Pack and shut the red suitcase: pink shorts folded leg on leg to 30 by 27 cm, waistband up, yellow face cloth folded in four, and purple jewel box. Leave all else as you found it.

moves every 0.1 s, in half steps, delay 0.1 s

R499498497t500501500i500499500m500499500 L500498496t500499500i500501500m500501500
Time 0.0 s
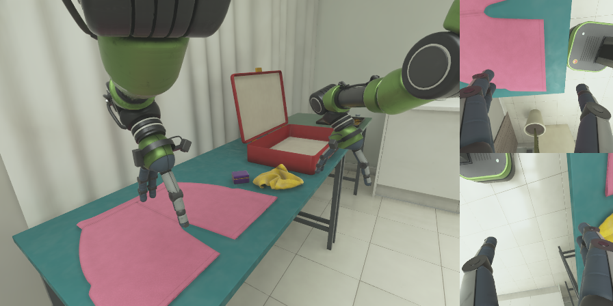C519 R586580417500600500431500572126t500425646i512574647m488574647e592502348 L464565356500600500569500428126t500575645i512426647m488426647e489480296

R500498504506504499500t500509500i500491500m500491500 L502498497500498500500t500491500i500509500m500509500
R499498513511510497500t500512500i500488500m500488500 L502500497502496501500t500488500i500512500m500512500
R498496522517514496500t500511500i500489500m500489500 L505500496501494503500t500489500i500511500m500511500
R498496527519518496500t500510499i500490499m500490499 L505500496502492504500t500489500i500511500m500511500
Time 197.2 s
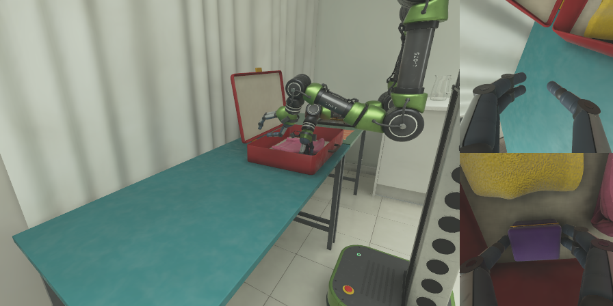C519 R591610528500600500558500581081t500450645i512548647m488548646e685543522 L537562497434557548564577496033t500526646i512476647m488476647e633544429

hold
hold
R503498499
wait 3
R501488498
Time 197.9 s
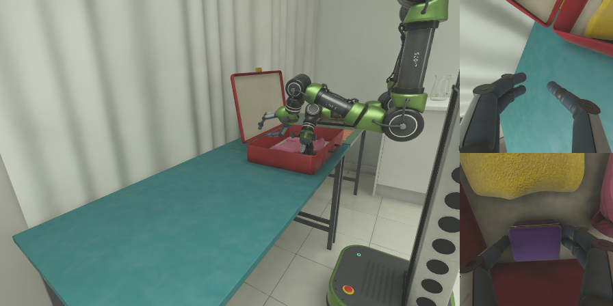C519 R591610528500600500558500582081t500450645i512549647m488548646e684543522 L537562497434557548564577496033t500526646i512476647m488476647e633544429

R503476499
R502460501
R502452501
R500442500500502500500
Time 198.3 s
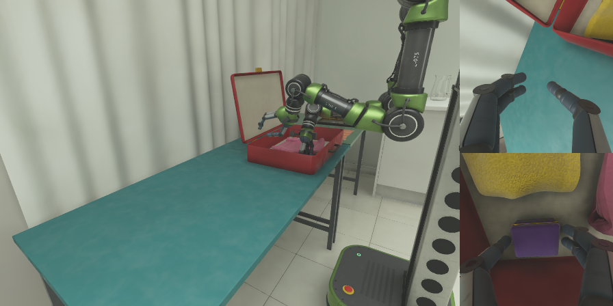C519 R591607528500600500558500582081t500450645i512549647m488548646e685543522 L537562497434557548564577496033t500526646i512476647m488476647e633544429

R500436500
R500432500
R501428503501502503500
R498424511501504506500
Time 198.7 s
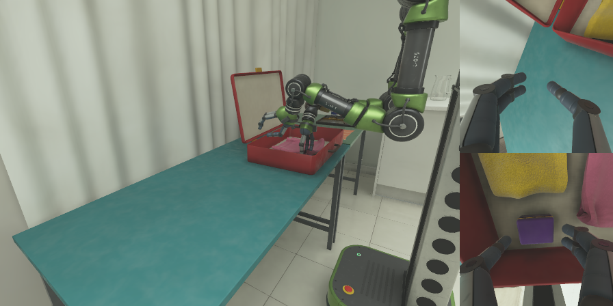C519 R591597528500600500558500581081t500450645i512549647m488548646e685543522 L537562497434557548564577496033t500526646i512476647m488476647e633544429

R493422522505506508500
R489420536506506509500
R485418550508506510500
R481420561507508511500
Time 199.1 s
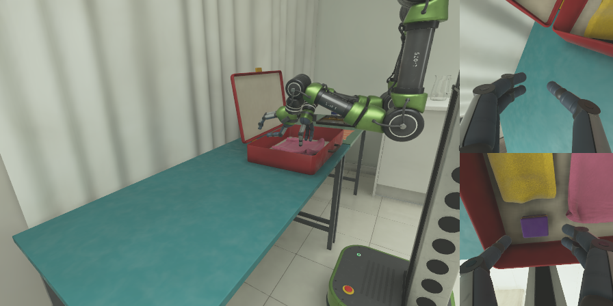C519 R590584531496600502560501580081t500450645i512549647m488548646e685543523 L537562497434557548564577496033t500526646i512476647m488476647e633544429

R480424570507508511500
R478432573506508509500
R480438574506508509500
R480444574505508508500
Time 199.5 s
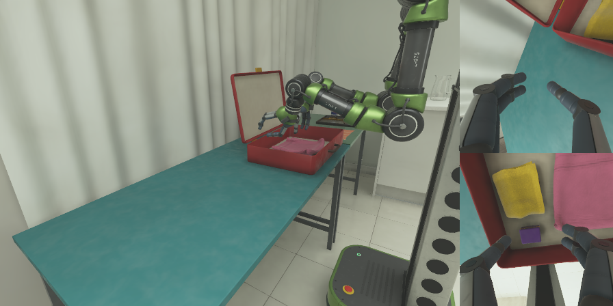C519 R586572542490599506564502577081t500450645i512549647m488548646e680543525 L537562497434557548564577496033t500526646i512476647m488476647e633544429

R481448576505508508500
R481454576504506505500
R483458577504506505500
R483462577502506504500
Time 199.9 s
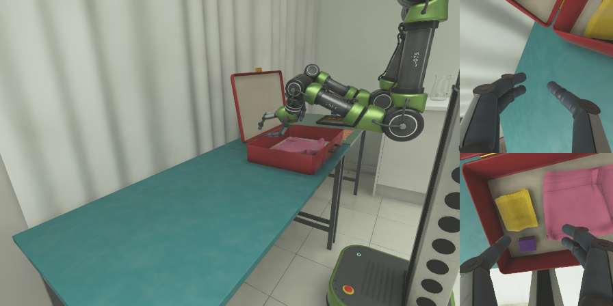C519 R582563555487599509567502574081t500450645i512549647m488548646e674541529 L537562497434557548564577496033t500526646i512476647m488476647e633544429

R484466575502506504500
R486472571502506504500
R487476567502504504500
R488480561502504504500
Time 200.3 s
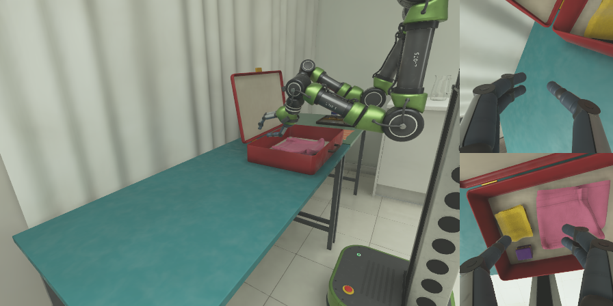C519 R579557567485598510569503572081t500450645i512549647m488548646e668539535 L537562497434557548564577496033t500526646i512476647m488476647e633544429

R488484556
R491488549502504504500
R494492541
R497494524
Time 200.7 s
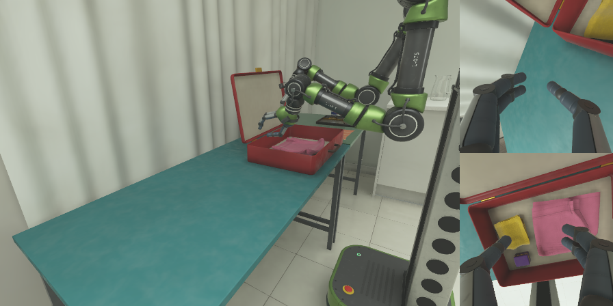C519 R577555577483598512571504571081t500450645i512549647m488548646e665536540 L537562497434557548564577496033t500526646i512476647m488476647e633544429

R500496512
hold
hold
R502494501503496502500t500504500i500496500m500495500
R501492503506492501500t500512500i500488500m500488500
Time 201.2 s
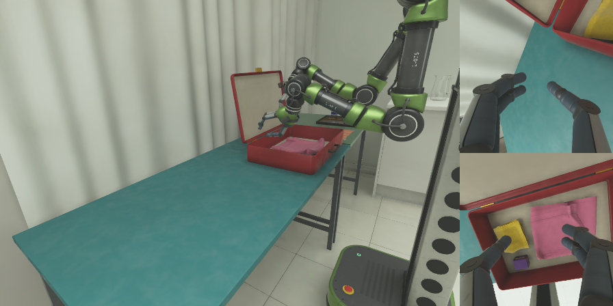C519 R576554580483598512571504570081t500450645i512549647m488548646e664536541 L537562497434557548564577496033t500526646i512476647m488476647e633544429

R499488506510488504500t500512500i500488500m500488500
R497486505512486503500t500512500i500488500m500488500
R496482507514484504500t500512500i500488500m500488500
R497480508516480505500t500512500i500488500m500488500
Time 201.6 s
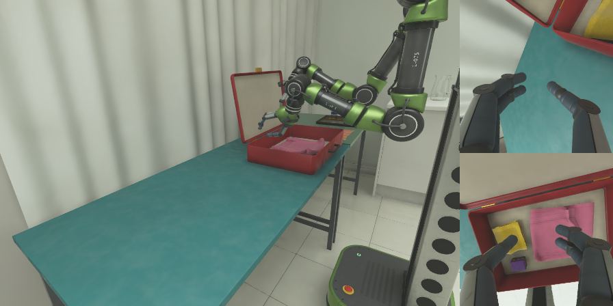C519 R576553581480597515567502574058t500462646i512537647m488537646e663536542 L537562497434557548564577496033t500526646i512476647m488476647e633544429

R495478511517478506500t500503500i500498500m500498500
R495478511519476507500t500507498i500495499m500495499
R494476513522474507500t500501500i500499500m500499500
R494476513524472508500t500506499i500495499m500495499
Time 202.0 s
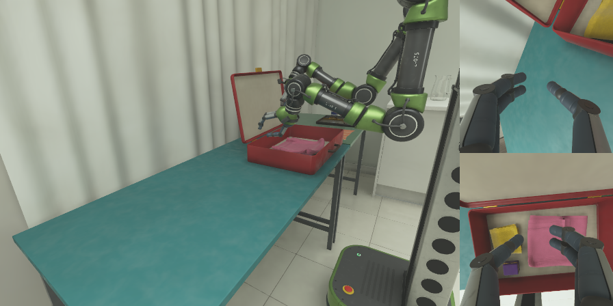C519 R575550583475594522558496581040t500471645i512529647m488529646e663535542 L537562497434557548564577496033t500526646i512476647m488476647e633544429

R494474513525470509500t500501501i500498501m500498501
R494474513525470509500t500503500i500497500m500498500
R496474514527468510500t500507498i500494499m500494499
R495474516528468508500t500499500i500499500m500499500
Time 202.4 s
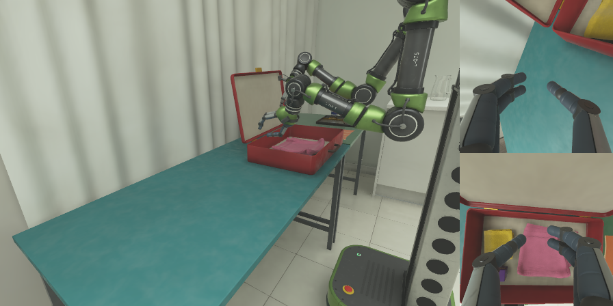C519 R573546586467589530544487589033t500475645i512525647m488525647e662535542 L537562497434557548564577496033t500526646i512476647m488476647e633544429

R495474516530466509500
R493474515530464509500
R493474515530464509500
R493474515530464509500m500501500
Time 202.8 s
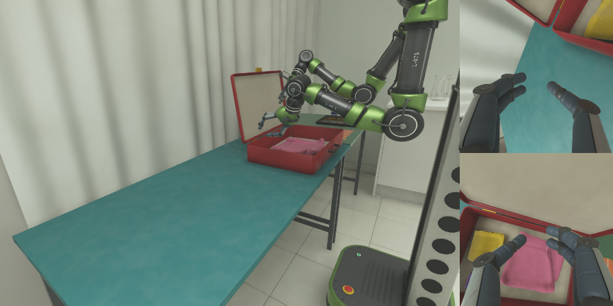C519 R572542589456582536528474592031t500475645i512524646m488523646e663535542 L537562497434557548564577496033t500526646i512476647m488476647e633544429

R493476515533466504500
R492476514535468501500
R492476514538472495500
R493478512539474494500
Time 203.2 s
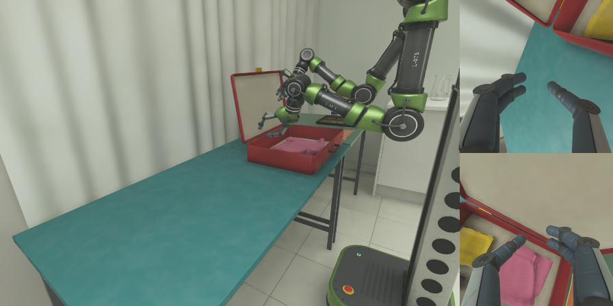C519 R570537591446573541510458590033t500474645i512524647m488524646e662535543 L537562497434557548564577496033t500526646i512476647m488476647e633544429

R493478512539474494500
R493478512539474494500
R493478512539474494500
R493480512539476494500
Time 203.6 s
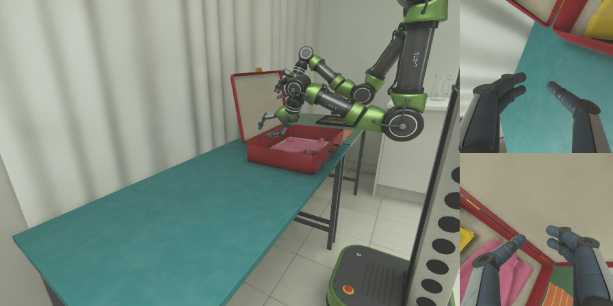C519 R568534594441565547496439579033t500474645i512524647m488524646e661534542 L537562497434557548564577496033t500526646i512476647m488476647e633544429

R494482510536476494500
R494484510536476494500
R496484510535478493500
R496486510534478495500
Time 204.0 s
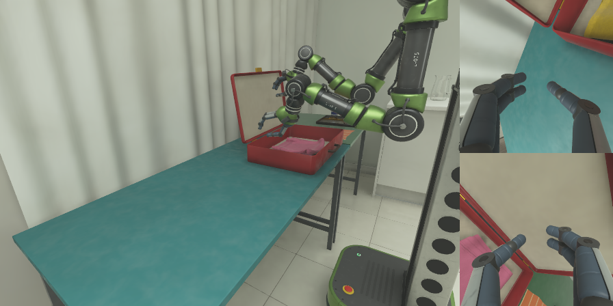C519 R567531596436557552483424563033t500474645i512524647m488524646e660534541 L537562497434557548564577496033t500526646i512476647m488476647e633544429

R495486508531480496500
R496488507529482495500
R496488507528484496500
R497490505525484497500
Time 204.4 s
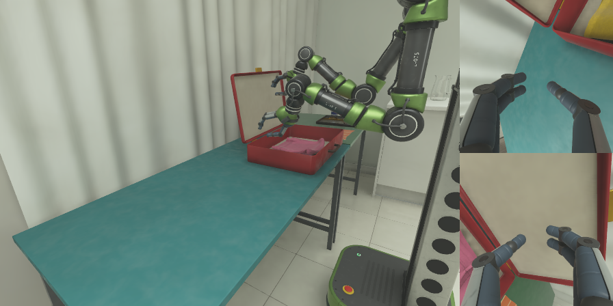C519 R565528598431549553474415545033t500474645i512524647m488524646e661535540 L537562497434557548564577496033t500526646i512476647m488476647e633544429

R497490505523486498500
R497490505519486496500
R500492504517488496500
R500494504514490497500
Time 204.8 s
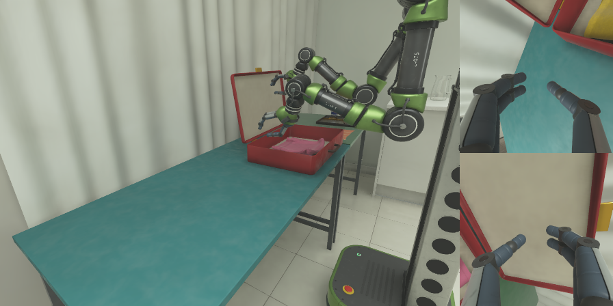C519 R564527599428543554469410531033t500474645i512524647m488524646e661535539 L537562497434557548564577496033t500526646i512476647m488476647e633544429

R501496503510494499500
hold
hold
hold
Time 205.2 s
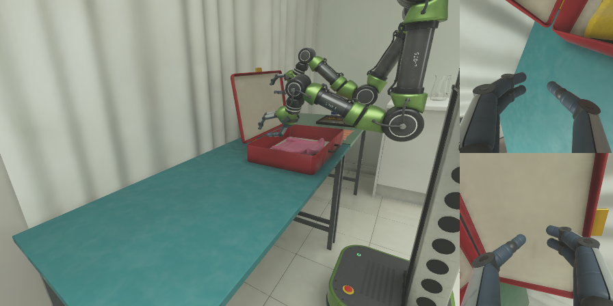C519 R564526599426541553467409524033t500474645i512524647m488524646e662536539 L537562497434557548564577496033t500526646i512476647m488476647e633544429

hold
R501492498e500492500 L503492499e499492502
R503480499e500480500 L503478499e499480502
R504462498e500462500 L503462499e499464502
R504446498e497450501 L501446498e496452502
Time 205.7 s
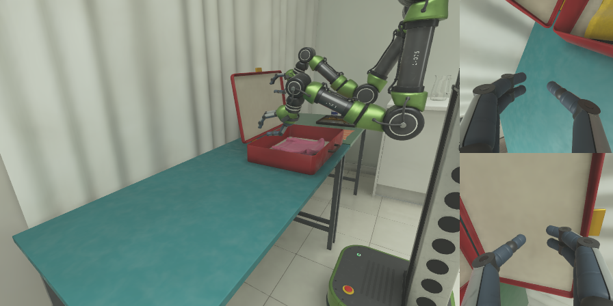C519 R564524599426541553467409523033t500474645i512524647m488524646e662535539 L537560497434557548564577496033t500526646i512476647m488476647e633543429

R504432498e493442503 L501432498e493446503
R501434498e493442503 L501434498e495444504
R501436498e493442503 L503436499e496446502
R501444498e497444501 L503446499e497446501
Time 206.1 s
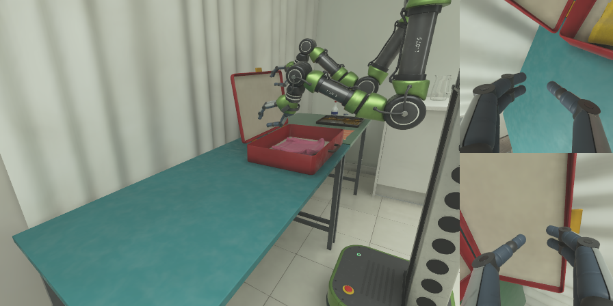C519 R564514599426541553467409523033t500474645i512524647m488524646e661526539 L537550497434557548564577496033t500526646i512476647m488476647e633535429

R503446499e499446502 L503446499e499446502
R503446499e500446500 L501448498e499446502
R503444499e499444502 L501446498e499446502
R503442499e497444501 L501444498e497446501
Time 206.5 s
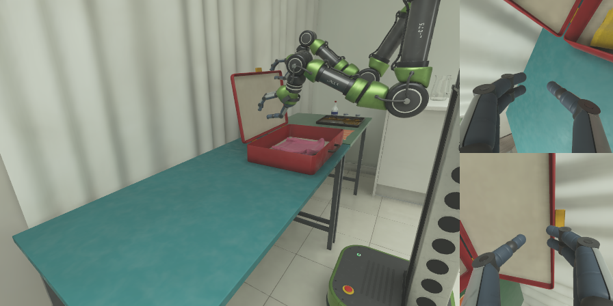C519 R564505599426541553467409524033t500474645i512524647m488524646e661517539 L537541497434557548564577496033t500526646i512476647m488476647e633526429

R503444499e499444502 L503444499e499446502
R501446498e499446502 L503446499e499446502
R501448498e500446500 L503448499e500446500
R501458498e504448498 L503458499e503446499
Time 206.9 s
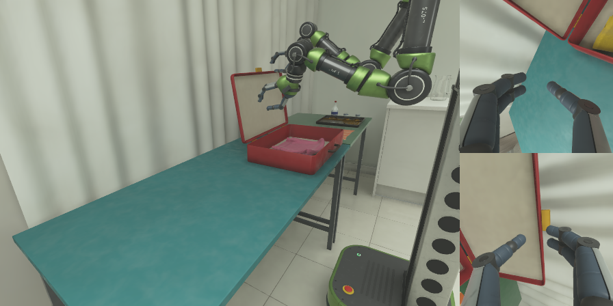C519 R564496599426541553467409524033t500474645i512524647m488524646e661508539 L537532497434557548564577496033t500526646i512476647m488476647e633517429

R503472499e504462498 L503472499e501460498
hold
L501494498
hold
